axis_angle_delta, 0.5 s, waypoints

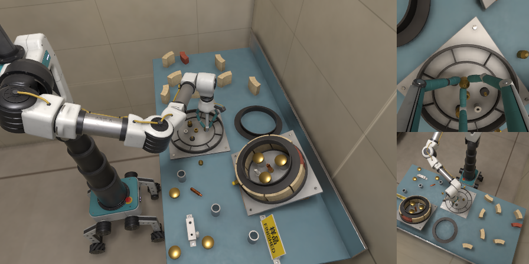R 601 33 71, -1 0 -100, -94 -33 1, 18, tips 0 -12 199, 15 9 199, -14 9 199. Base. Camera 448 -791 1086, 8 62 -78, 98 -18 -4

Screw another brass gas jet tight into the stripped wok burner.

position: 0.2 3.1 -1.6; rotation: 0.01 -0.03 1.00 26.3; gripper: 0.3; thumb: 0.0 1.1 -0.4; index: -1.5 -0.9 -0.6; middle: 1.6 -0.7 -0.5
